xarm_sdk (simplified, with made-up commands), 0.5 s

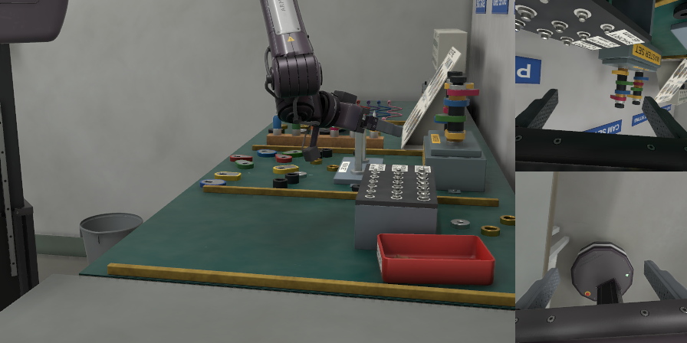R 404 -215 1004, 0 0 -100, -41 -91 0, 110. L 352 666 1089, 0 95 -32, -100 0 0, 110. Base. Camera 1348 -226 1311, -83 51 -23, 53 85 -1
right.set_servo_cartesian([403.5, -215.1, 1004.1, 179.8, 0.1, -24.5])
right.set_gripper_position(850)
left.set_servo_cartesian([351.9, 665.9, 1089.2, -179.3, 71.3, -89.4])
left.set_gripper_position(850)
base.move(0.0, 0.0, 0.0)

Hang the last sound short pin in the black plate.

finish()
